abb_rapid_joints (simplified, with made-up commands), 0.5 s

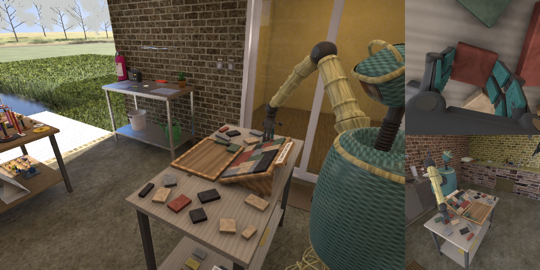R joints 151 30 -29 106 -15 -35 -24, 575 -653 35, 0 0 -100, 7 100 0, 65. Torso joints 566. Base. Camera 192 806 756, 49 -76 -43, -84 -54 -1
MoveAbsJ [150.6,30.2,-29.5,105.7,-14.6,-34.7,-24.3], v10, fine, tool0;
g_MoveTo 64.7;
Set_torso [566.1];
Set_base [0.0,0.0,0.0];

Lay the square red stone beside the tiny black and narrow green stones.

MoveAbsJ [153.3,26.4,-27.8,105.1,-13.0,-39.5,-23.1], v150, fine, tool0;
g_MoveTo 54.6;
Set_base [0.1,0.0,0.0];
